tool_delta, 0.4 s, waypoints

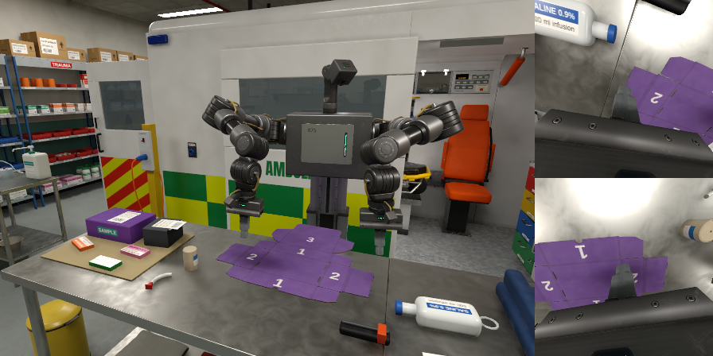R -76 433 924, -5 100 1, -96 -5 27, 0. L 320 433 811, 6 100 -2, -96 6 28, 0. Base. Camera 586, 0 26 97, 100 1 0

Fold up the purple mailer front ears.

R500499500500500500500 L499499500500500500500 B500500439
